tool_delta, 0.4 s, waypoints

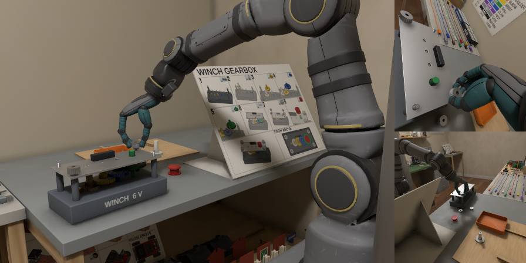R -138 186 776, 1 100 0, -99 1 17, 15, tips 13 25 104, 21 53 105, 4 52 105. Base. Camera 290, 0 20 98, 100 1 0

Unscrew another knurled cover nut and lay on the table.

R501501499499500421486t500512496i499493498m500494498 B500500500
